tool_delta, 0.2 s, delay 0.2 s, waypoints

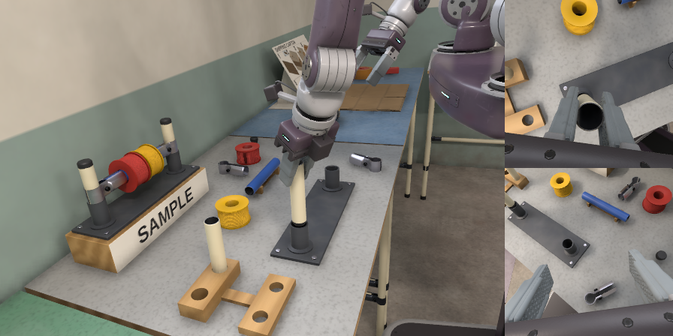R 253 217 985, -63 74 -23, -35 0 94, 94. L 46 310 643, -24 90 36, 82 0 57, 27. Base. Camera 476, -4 41 91, 99 10 0

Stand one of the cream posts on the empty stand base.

R500499500 L491500518501501501490 B501500501
